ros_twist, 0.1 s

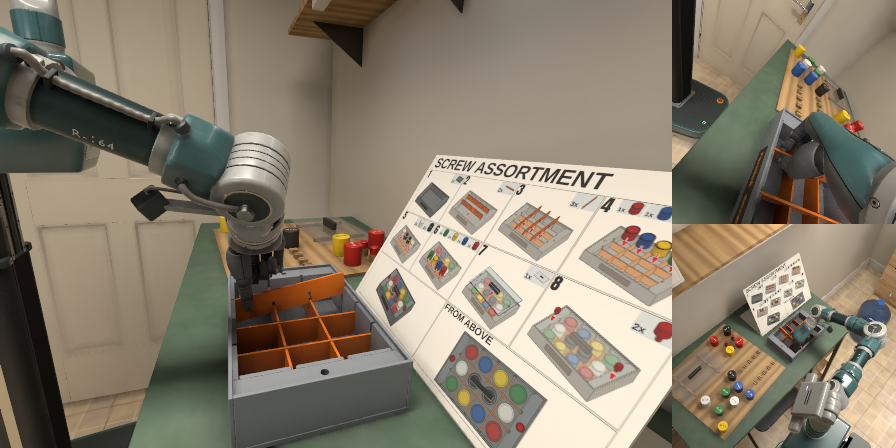R 353 -441 935, 1 5 -100, 19 98 6, 0, tips 15 42 123, 16 54 126, 6 44 69, -10 40 61, -21 40 55. Base. Camera 283 -882 1162, 42 88 -25, 91 -42 3

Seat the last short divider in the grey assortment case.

twist: {linear: {x: 0.003, y: -0.003, z: 0.009}, angular: {x: 0.04, y: -0.01, z: 0.00}}
gripper: {position: 0.000}
thumb: {thumb_x: 0.000, thumb_y: 0.000, thumb_z: 0.000}
index: {index_x: 0.000, index_y: 0.000, index_z: 0.000}
middle: {middle_x: 0.000, middle_y: 0.000, middle_z: -0.014}
ring: {ring_x: 0.001, ring_y: 0.004, ring_z: -0.013}
little: {little_x: 0.000, little_y: 0.000, little_z: 0.000}
cmd_vel: {linear: {x: 0.000, y: 0.000}, angular: {z: 0.00}}
